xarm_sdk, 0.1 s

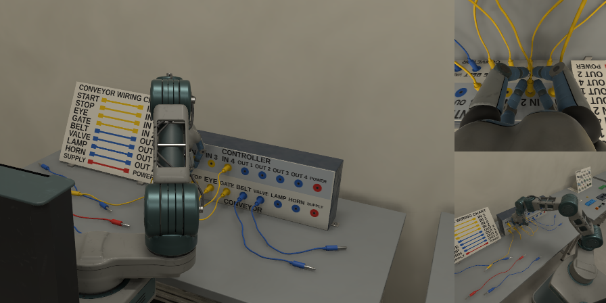R 636 56 938, 30 -1 -96, 71 68 21, 20, tips 0 -17 158, 19 0 158, 0 22 159, -21 0 160. Base. Camera -749 -604 1625, 86 33 -38, 37 -93 5
arm.set_servo_cartesian([636.4, 55.6, 938.0, 167.6, 12.1, 131.1])
arm.set_gripper_position(107)
arm.move_thumb(0.0, -17.4, 157.6)
arm.move_index(18.8, 0.0, 157.8)
arm.move_middle(0.0, 21.7, 159.3)
arm.move_ring(-21.2, 0.0, 159.6)
base.move(0.0, 0.0, 0.0)

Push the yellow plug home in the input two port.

arm.set_servo_cartesian([635.5, 56.0, 937.6, 167.7, 12.0, 131.2])
arm.set_gripper_position(13)
arm.move_thumb(0.0, -8.4, 151.6)
arm.move_index(2.8, 0.0, 148.8)
arm.move_middle(0.0, -5.3, 147.3)
arm.move_ring(5.8, 0.0, 146.7)
base.move(0.1, 0.0, 0.0)
